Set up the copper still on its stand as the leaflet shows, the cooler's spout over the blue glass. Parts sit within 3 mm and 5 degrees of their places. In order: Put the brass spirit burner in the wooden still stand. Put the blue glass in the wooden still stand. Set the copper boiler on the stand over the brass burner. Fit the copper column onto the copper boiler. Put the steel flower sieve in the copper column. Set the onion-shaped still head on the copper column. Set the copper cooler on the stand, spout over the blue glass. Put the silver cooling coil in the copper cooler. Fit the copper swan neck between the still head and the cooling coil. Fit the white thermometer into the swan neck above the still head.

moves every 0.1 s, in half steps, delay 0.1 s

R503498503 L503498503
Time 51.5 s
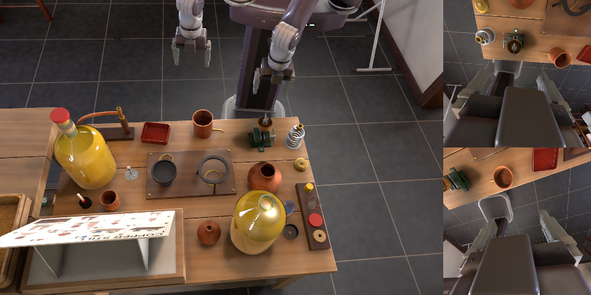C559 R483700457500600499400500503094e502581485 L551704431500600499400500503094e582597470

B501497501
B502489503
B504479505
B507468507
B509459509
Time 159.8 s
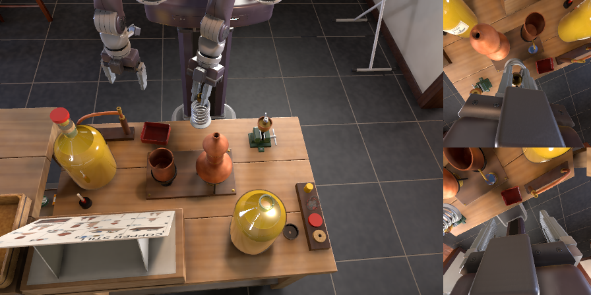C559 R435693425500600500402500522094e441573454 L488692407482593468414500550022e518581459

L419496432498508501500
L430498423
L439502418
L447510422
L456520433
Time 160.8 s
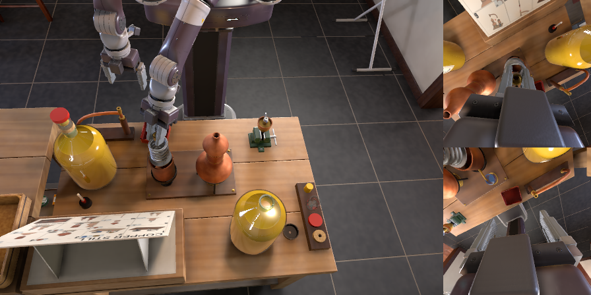C559 R435693425500600500402500522094e441573454 L460700377480593469417500555022e504608443

hold
hold
hold
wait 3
L505496503
hold
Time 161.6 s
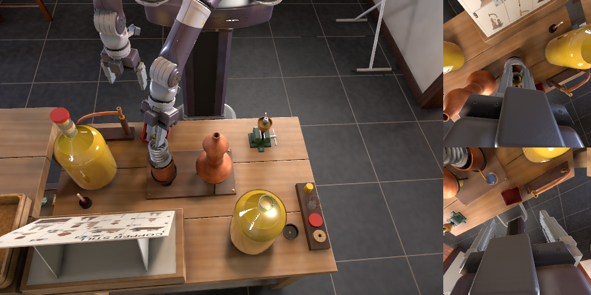C559 R435693425500600500402500522094e441573454 L460701376480593469417501555022e504610444

hold
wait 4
L503500503
L501504504503500500500
L498506504506500498500
L498506504
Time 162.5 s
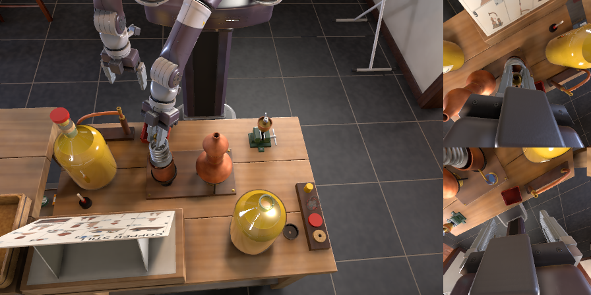C559 R435693425500600500402500522094e441573454 L460702377480593470417500555022e504612443

L500508503
L501508502
L503508503
L503508503
L503508503
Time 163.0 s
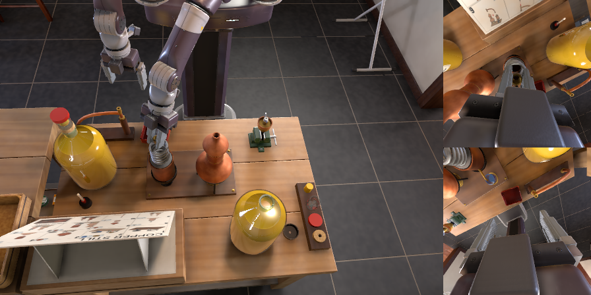C559 R435693425500600500402500522094e441573454 L460705377481594471417500555022e503614442

L501508502
L501508502
L503508503
L503508503
L503508503
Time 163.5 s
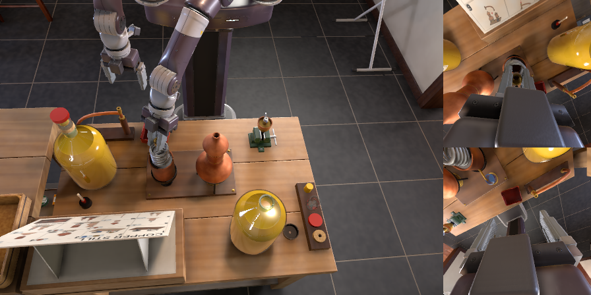C559 R435693425500600500402500522094e441573454 L460709377481594471417500555022e503617442

L501506502
L501506502
L503508503
L503508503
L503508503
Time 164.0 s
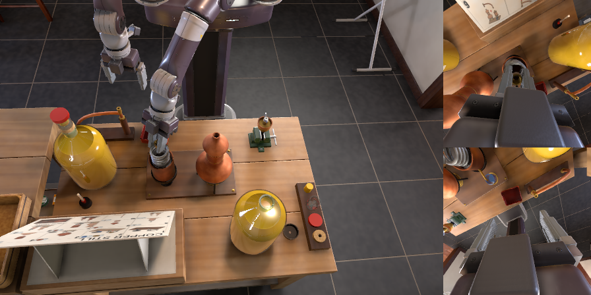C559 R435693425500600500402500522094e441573454 L460712377481594471417500555022e503619442

L501508502
L501508502
L503508503
L503508503
L503508503
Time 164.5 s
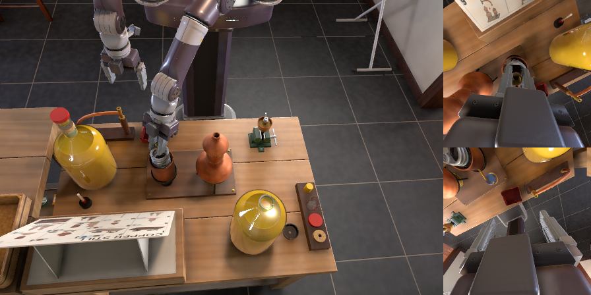C559 R435693425500600500402500522094e441573454 L459714377481594471417500555022e502621441

L503508503
L501508502
L501506502
L501508504
L501508504
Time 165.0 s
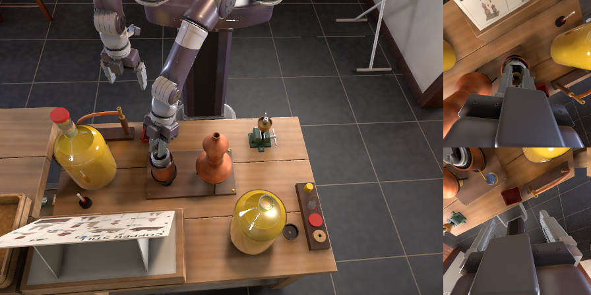C559 R435693425500600500402500522094e441573454 L459718377481594471417500555022e502624441

L501508502
L501506502
L503508503
L503508503
L501508502
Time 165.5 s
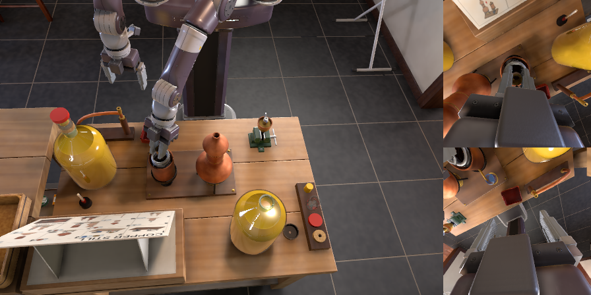C559 R435693425500600500402500522094e441573454 L459721377481594471417500555022e502627441

L501508502
L503508503
L503508503
L503508503
L503508503
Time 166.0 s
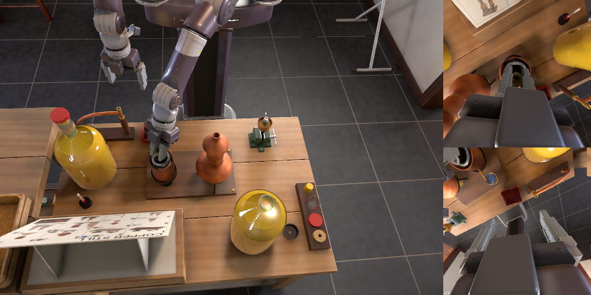C559 R435693425500600500402500522094e441573454 L459724377481594471417500555022e502629440

L503508503
L501508502
L501506502
L501506502
L503508503
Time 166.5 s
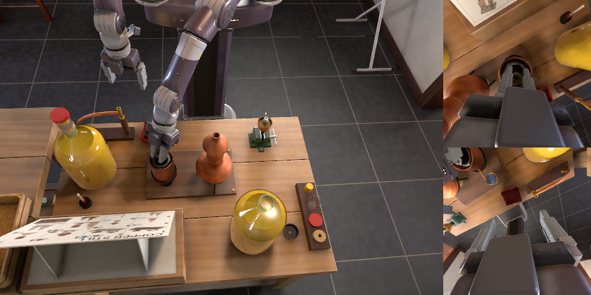C559 R435693425500600500402500522094e441573454 L459727377481594471417500555022e502632440

L503508503
L503508503
L503496503
hold
hold
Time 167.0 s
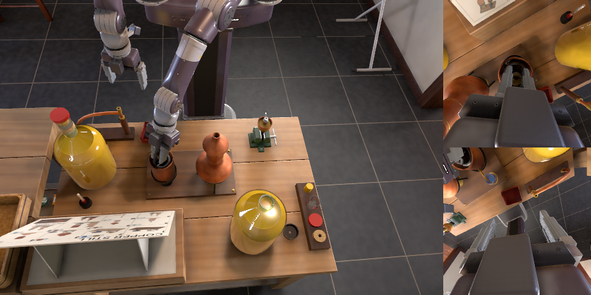C559 R435693425500600500402500522094e441573454 L459728377481594471417500555022e502633440

hold
hold
hold
L501498502500500500514
hold
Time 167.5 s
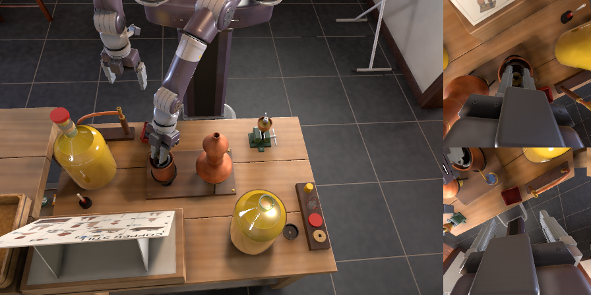C559 R435693425500600500402500522094e441573454 L459728377481594471417500555022e502633440

hold
hold
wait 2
R493506503500508500500 L503470503
R483514504500518500500 L505442503
R474520506500526500500 L523428515503498497500
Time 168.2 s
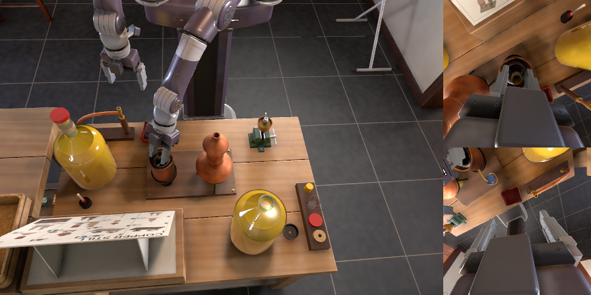C559 R434694425500600500403500524094e441573454 L459726377481594471417500555036e502631440

R468524508498532501491 L547426529506496495500
R467524506498534501500 L566432540507494497500
R467526506500534500490 L579444547507492497504
R467526506501532502500 L586454549508490494500
R467526506500532503491 L587458550508488494505
